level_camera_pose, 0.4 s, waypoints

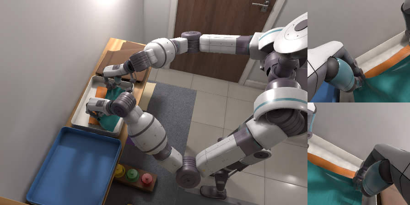R -190 1114 885, -21 98 -3, -95 -20 23, 0, tips 21 47 152, 30 58 153, 4 59 153. L -233 1112 711, -18 98 12, 95 20 -23, 0, tips 21 -49 153, 31 -58 154, 6 -60 153. Base. Camera 1522, 3 82 58, 100 -4 0
R452778471479598497405480523000t500500500i500500500m500500500 L442778428482598512595520477000t500500500i500500500m500500500 B500500500

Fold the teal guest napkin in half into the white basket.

R450779472479598497405480523000t504527489i499483492m502492496 L440779428483598513595520477000t505470487i497518492m500506497
